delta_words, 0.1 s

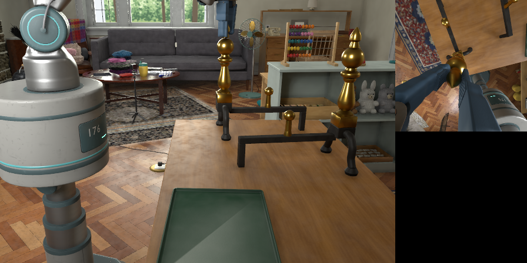R 86 90 1212, 0 100 0, -54 0 -84, 25. Base. Camera 439, 0 34 94, 100 0 0

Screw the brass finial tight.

R left 1 up 1 cw 2 close 25
